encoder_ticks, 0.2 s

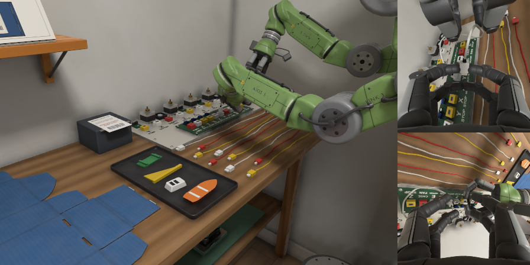R joints -2 -19 85 53 84 -137 -42, 506 -54 155, 11 51 -85, -35 82 45, 38, tips 18 -31 147, 18 22 146, -18 21 147, -18 -18 147. L joints -4 -30 68 66 70 -84 21, 538 -8 89, 42 -71 -56, -87 -13 -48, 10, tips 18 13 130, 18 -13 130, -18 -6 130, -18 6 130. Torso joints 643. Base. Camera -28 831 416, 60 -69 -41, -75 -66 1
2023,1828,3013,2656,3002,489,1570,38,18,-31,147,18,22,146,-18,21,147,-18,-18,147,1999,1703,2827,2794,2846,1090,2290,10,18,13,130,18,-13,130,-18,-6,130,-18,6,130,643,0,0,2048

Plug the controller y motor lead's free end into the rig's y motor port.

2023,1828,3009,2658,2999,493,1567,38,18,-31,147,18,23,147,-18,21,147,-18,-18,147,1994,1700,2811,2800,2853,1124,2268,0,18,6,127,18,-3,125,-18,2,125,-18,-2,125,643,0,0,2048
